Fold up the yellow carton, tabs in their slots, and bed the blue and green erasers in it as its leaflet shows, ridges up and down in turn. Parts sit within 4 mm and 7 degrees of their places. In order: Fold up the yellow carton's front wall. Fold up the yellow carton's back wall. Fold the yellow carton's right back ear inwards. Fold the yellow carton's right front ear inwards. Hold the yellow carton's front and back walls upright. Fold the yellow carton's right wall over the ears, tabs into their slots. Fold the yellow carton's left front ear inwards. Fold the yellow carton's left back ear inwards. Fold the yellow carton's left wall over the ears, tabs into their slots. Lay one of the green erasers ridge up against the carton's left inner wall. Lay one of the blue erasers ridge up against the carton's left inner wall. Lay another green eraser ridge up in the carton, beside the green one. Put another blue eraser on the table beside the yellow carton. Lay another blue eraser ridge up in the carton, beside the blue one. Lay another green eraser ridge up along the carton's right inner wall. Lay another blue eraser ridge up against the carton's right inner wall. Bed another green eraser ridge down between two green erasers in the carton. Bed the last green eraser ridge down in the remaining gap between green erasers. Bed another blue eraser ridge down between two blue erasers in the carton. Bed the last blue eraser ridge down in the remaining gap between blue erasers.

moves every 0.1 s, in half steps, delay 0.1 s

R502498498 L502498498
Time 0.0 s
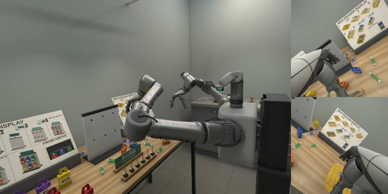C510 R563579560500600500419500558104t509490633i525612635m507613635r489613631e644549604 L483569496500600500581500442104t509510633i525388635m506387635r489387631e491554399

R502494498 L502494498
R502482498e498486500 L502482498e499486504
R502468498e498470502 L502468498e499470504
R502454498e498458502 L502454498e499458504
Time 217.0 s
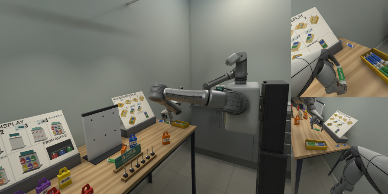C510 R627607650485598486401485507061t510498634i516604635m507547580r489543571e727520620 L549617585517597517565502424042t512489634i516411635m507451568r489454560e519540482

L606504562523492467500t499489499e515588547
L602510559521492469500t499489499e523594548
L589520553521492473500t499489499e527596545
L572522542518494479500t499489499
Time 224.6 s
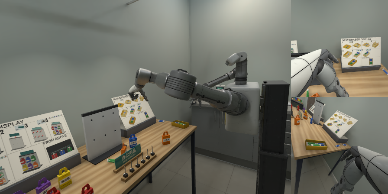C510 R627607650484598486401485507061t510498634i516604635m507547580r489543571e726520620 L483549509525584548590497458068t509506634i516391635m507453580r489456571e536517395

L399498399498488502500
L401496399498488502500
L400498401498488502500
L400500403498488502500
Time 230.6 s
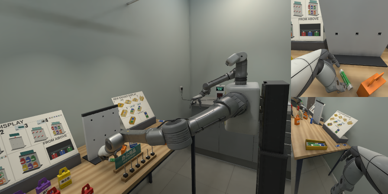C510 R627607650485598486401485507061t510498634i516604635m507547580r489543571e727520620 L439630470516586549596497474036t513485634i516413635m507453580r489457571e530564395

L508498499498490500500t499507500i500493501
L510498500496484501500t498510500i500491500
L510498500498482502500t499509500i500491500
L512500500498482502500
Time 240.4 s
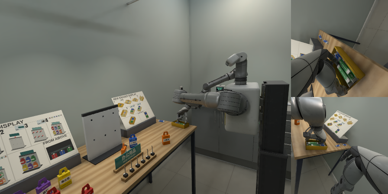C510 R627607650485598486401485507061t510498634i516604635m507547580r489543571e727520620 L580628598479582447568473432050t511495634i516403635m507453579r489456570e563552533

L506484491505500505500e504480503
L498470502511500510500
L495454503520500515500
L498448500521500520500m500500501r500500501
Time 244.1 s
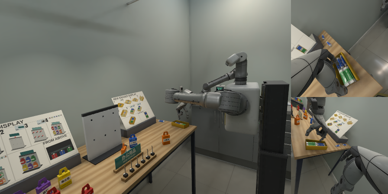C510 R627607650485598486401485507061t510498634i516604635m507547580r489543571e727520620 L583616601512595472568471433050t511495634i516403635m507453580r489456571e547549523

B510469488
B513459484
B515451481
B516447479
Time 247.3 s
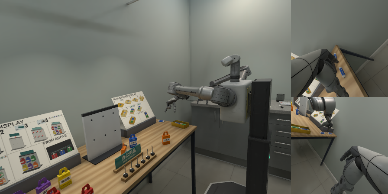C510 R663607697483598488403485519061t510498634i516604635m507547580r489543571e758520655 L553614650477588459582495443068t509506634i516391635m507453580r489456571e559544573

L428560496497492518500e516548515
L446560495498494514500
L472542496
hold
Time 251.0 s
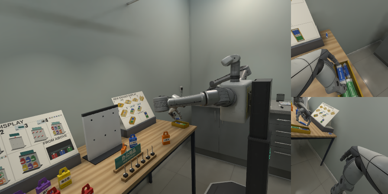C510 R663607697483598488403485519061t510498634i516604635m507547580r489543571e758520655 L571618604550586512568470433041t512488634i517410636m507451568r489454560e524559500

Lt500490499
L501498496t500490500
Lt500490500
Lt500489500
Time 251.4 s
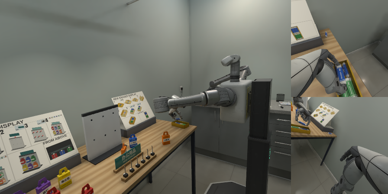C510 R663607697483598488403485519061t510498634i516604635m507547580r489543571e758520655 L571618604551585512567469433042t512489634i517410636m507451568r489454560e524559500

L501500496t500489499
Lt500489499
Lt500489499
Lt500490499
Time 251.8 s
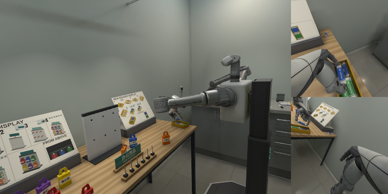C510 R663607697483598488403485519061t510498634i516604635m507547580r489543571e758520655 L571618604551585512567469433041t512488634i517410636m507451568r489454560e524559499

Lt500490499
L500510498t500490499
L498532498t500490499
L498544498t500490500
L500540498t500490500
L500528498t500490500
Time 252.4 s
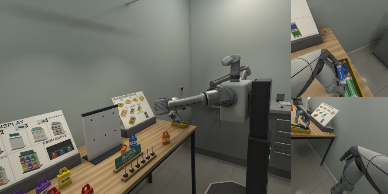C510 R663607697483598488403485519061t510498634i516604635m507547580r489543571e758520655 L571625604551585511567469433042t512488634i517410636m507451568r489454560e525564500

L500518498t500489499
L500510498t500489499
Lt500489499
L501504496t500489499i500510499
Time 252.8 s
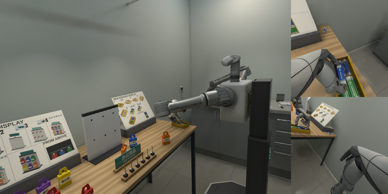C510 R663607697483598488403485519061t510498634i516604635m507547580r489543571e758520655 L571628604551585512567469433041t512488634i517410636m507451568r489454560e525567500

Lt500490499
Lt500490499
Lt500495500i500505500
L501500496t500499500i500500501
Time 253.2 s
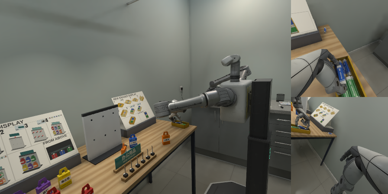C510 R663607697483598488403485519061t510498634i516604635m507547580r489543571e758520655 L571628604551585512567469433042t512489634i517410635m507451568r489454560e525567499

Lt500500501i500499500
Lt500501500
Li501500500
Lt500501500i501499500
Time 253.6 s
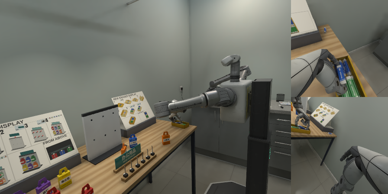C510 R663607697483598488403485519061t510498634i516604635m507547580r489543571e758520655 L571628604551585512567469433045t512491634i517408635m507451568r489454560e525567499

Lt499504500i500496500
Li500496500
Lt500502500
Li500499500m500501503r500501503
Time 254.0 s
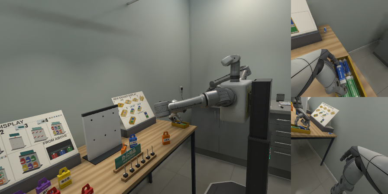C510 R663607697483598488403485519061t510498634i516604635m507547580r489543571e758520655 L571628604551585512567469433050t511494634i517404636m507451568r489454560e525567499

L500496498505500505500m500501505r500501504
L503492496518500515500m500501504
L505488495526500525500m500500505r500501504e506536477
L505488493530500525500t500501500i499500500m500500505r500501505e508542473
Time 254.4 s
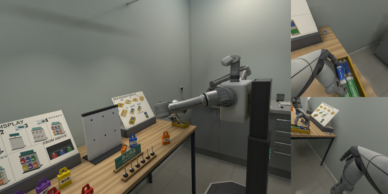C510 R663607697483598488403485519061t510498634i516604635m507547580r489543571e758520655 L571628604545588518569478431049t511494634i517404636m507453572r489455564e526571497

L503488494530500525500m500500506r500501505
L500490498529500523500r500501504
L498492502523500520500m500500503
L493496505516500513500
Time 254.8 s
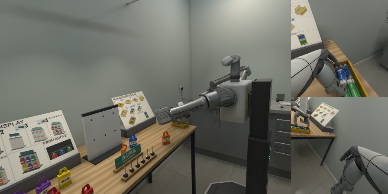C510 R663607697483598488403485519061t510498634i516604635m507547580r489543571e758520655 L571625605529589535571505429050t511495634i516404636m507453579r489457570e528580492

L491500509513500510500r500500501
L490500511511500508500
L490500511509500506500
L491502509
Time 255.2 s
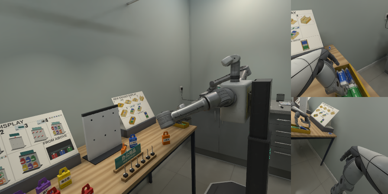C510 R663607697483598488403485519061t510498634i516604635m507547580r489543571e758520655 L568625607523588542570516430051t511495634i516404636m507453580r489457571e530584491

L491502509
L491500509
L493492505498500500500
L498480500493500495500e490466515
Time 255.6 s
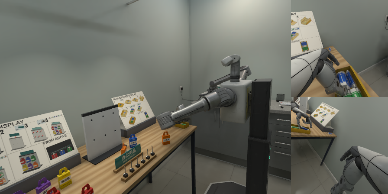C510 R663607697483598488403485519061t510498634i516604635m507547580r489543571e758520655 L566626609522587543570517430051t511495634i516404636m507453580r489457571e530583492

L501464496486498488500e483442519
L501454494479498480500e478416523
L503458494479500482500e482424521
L503474496
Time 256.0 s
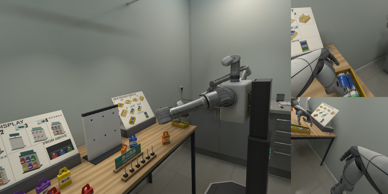C510 R663607697483598488403485519061t510498634i516604635m507547580r489543571e758520655 L567619609531589534571502430051t511495634i516404636m507453580r489457571e526570496

hold
L501498496
hold
L498504500507500505500
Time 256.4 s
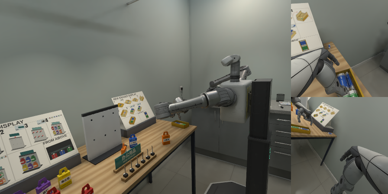C510 R663607697483598488403485519061t510498634i516604635m507547580r489543571e758520655 L567617609533589531571498430051t511495634i516404636m507453580r489457571e526568496

L493510507518500515500
L490518511523500520500
L489524508523500520500
L493528505518500513500
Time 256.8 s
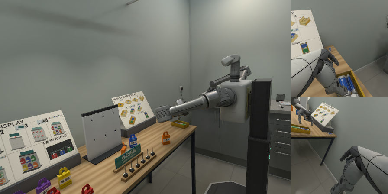C510 R663607697483598488403485519061t510498634i516604635m507547580r489543571e758520655 L565619611524588540570513430051t511495634i516404636m507453580r489457571e528578494

L498526500
L501524496
L501520496e504512499
L501504496e500498502
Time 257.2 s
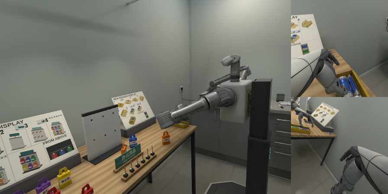C510 R663607697483598488403485519061t510498634i516604635m507547580r489543571e758520655 L565625611520587545570520431051t511495634i516404636m507453580r489457571e530584492

L501474496
L503452496
L503444496
L501454496
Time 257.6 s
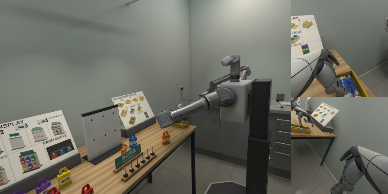C510 R663607697483598488403485519061t510498634i516604635m507547580r489543571e758520655 L565619611520587546570520431051t511495634i516404636m507453580r489457571e528579493

L501476496
hold
hold
hold
hold
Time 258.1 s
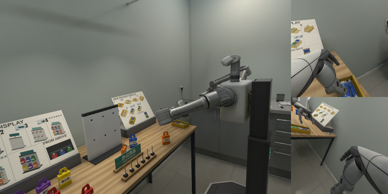C510 R663607697483598488403485519061t510498634i516604635m507547580r489543571e758520655 L565615611520587546570520431051t511495634i516404636m507453580r489457571e528577493

L500498498
L500498500
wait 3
L480486521491500509500t499504500i500496500e490464535
L456476550481500515500t499507500i500492500e485434566
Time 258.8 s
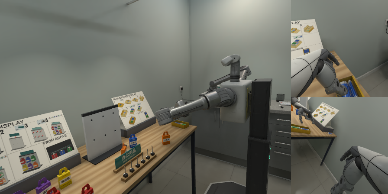C510 R663607697483598488403485519061t510498634i516604635m507547580r489543571e758520655 L565615612520587545570520431051t511495634i516404636m507453580r489457571e527575496

L435474579472498522500t498510500i500490500e488414599
L423484591468498525500t499508500i500492500e500420613
L417486598465498529500e512424626
L415490598465498529500e524438625
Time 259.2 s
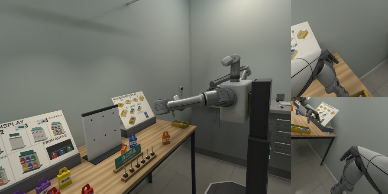C510 R663607697483598488403486519061t510498634i516604635m507547580r489543571e758520655 L550612628506596526567516428068t509506634i516391635m507453580r489457571e526559518

L415494598465498529500e536448627
L415496598465498529500e547456633
L415498598465498531500e563470636
L418502596467498531500e577488638
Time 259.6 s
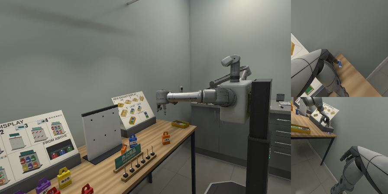C510 R663607697483598488403486519061t510498634i516604635m507547580r489543571e758520655 L531612647488599500566508425068t509507634i516393636m507453580r489457571e535549544

L425526587469498527500e592516632
L433546576474498524500e605544626
L448560558480498521500e608564609
L463562541487500516500
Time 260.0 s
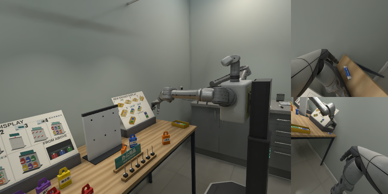C510 R663607697483598488403486519061t510498634i516604635m507547580r489543571e758519655 L515618664473594477566501425067t509507634i516393636m507453580r489457571e555555569

L481542519496502512500
L493516503
L499502494501500504500
hold
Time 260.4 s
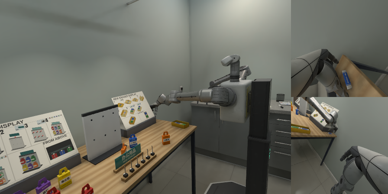C510 R663607697483598488403485519061t510498634i516604635m507547580r489543571e758520654 L511625668467591474565502424067t509507634i516393636m507453580r489457571e562561575

hold
L501500496
hold
L495508491t500497500i500500499
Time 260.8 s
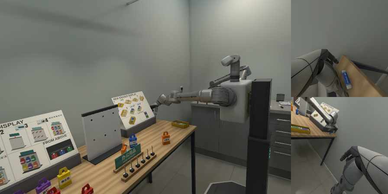C510 R663607697483598488403485519061t510498634i516604635m507547580r489543571e758520655 L511625668467591474566502425067t509507634i516393636m507453580r489457571e562562575

L490524486502502500500t501494500i500503500
L486536486502504500500t501491500i500506499
L486536486t502490500i500504499
L490528488500502500500t502490500i500503498
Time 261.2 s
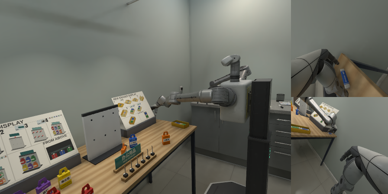C510 R663607697483598488403485519061t510498634i516604635m507547580r489543571e758520655 L508630667466591475564503424056t511499634i516400637m507453580r489457571e562566574

L492524489t502490500i500504499
L493514491t501491500i500507500
L497506491t499504500i500510500
Lt500499500i500503500
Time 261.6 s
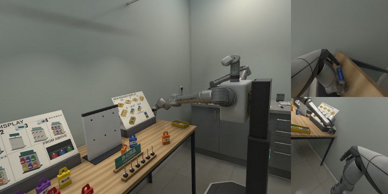C510 R663607697483598488403485519061t510498634i516604635m507547580r489543571e758520655 L507635665466591475564502423043t512489634i516406636m507453580r489457571e562568574

Lt500493500i500505500m500500498r500500498
Lt501485499i501506500m500500496r500500497
L501500494t501485499i501507500r500500497
Lt501486499i501509500m500500497r500500497
